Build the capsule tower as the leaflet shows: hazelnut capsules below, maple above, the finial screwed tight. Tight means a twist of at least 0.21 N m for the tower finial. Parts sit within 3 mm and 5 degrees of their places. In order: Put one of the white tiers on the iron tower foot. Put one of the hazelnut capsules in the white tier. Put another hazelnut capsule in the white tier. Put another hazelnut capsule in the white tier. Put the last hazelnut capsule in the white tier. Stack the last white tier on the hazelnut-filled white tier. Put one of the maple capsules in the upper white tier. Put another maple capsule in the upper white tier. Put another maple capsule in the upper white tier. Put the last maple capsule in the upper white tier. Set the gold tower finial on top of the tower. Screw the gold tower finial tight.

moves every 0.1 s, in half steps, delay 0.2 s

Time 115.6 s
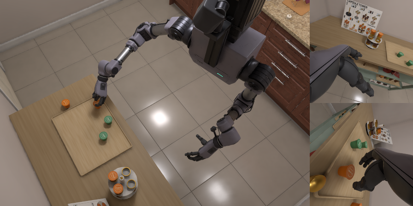C560 R418882474442579480533500406057t515510624i524583626m505583626r489540566l473537559e495815555 L558852387447569549547477585096t515512623i526395624m505394625r484394622l460398603e634844451

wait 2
R500500498
hold
R502500498
hold
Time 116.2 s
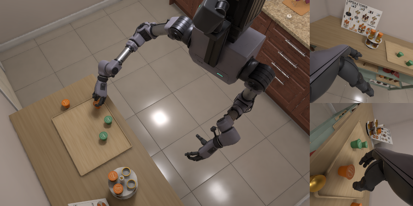C560 R418882474442579480533500406057t515510624i524583626m505583626r489540566l473537559e495816555 L558852387447569549547477585096t515512623i526395624m505394625r484394622l460398603e634844451

hold
hold
R498516500
R498532502500502502500
R500540500
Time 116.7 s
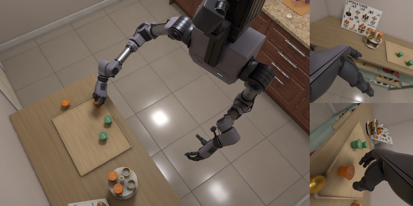C560 R418882474442579480533500406057t515510624i524583626m505583626r489540566l473537559e495816554 L558852387447569549547477585096t515512623i526395624m505394625r484394622l460398603e634844451

R500542500500500500500
R500538500
R500528500
R500516500
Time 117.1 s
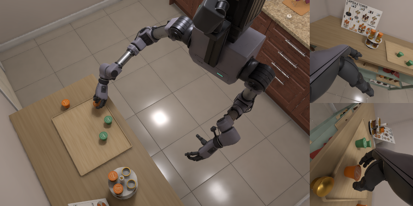C560 R418890474442579480532500405057t515510624i524583626m505583626r489540566l473537559e497821550 L558852387447569549547477585096t515512623i526395624m505394625r484394622l460398603e634844451

R500506500
hold
hold
Rt500502500i500499500m500498500
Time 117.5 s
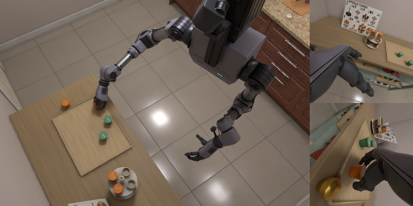C560 R418894474442579480533500405057t515510624i524583626m505583626r489540566l473537559e498823547 L558852387447569549547477585096t515512623i526395624m505394625r484394622l460398603e634844451

Rt500505500i500495500m500494500
Rt500509500i499492500m500491500
Rt500511500i499490500m500490500
Rt500511500i499489500m500494500
